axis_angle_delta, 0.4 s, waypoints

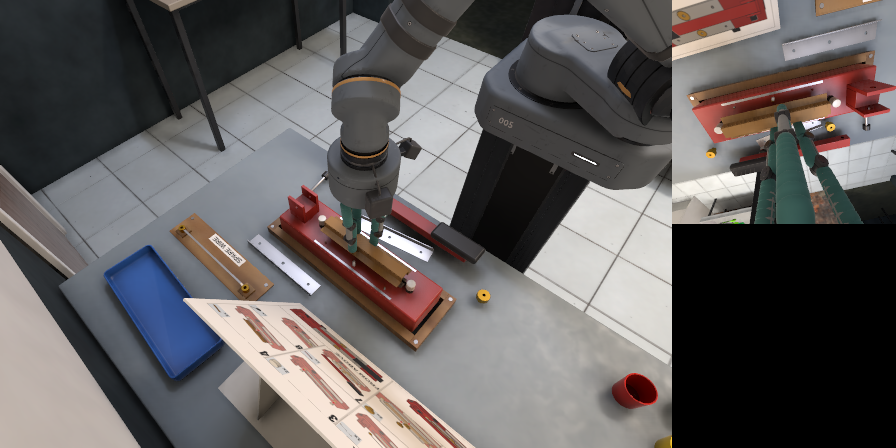R 419 -114 98, 0 0 -100, 50 -87 0, 29. Base. Camera 724 129 665, -42 -42 -80, -68 74 -3

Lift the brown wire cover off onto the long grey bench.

position: 0.2 4.2 4.0; rotation: 0.67 0.64 0.38 0.5; gripper: 2.1
base: 0.0 0.1 0.0
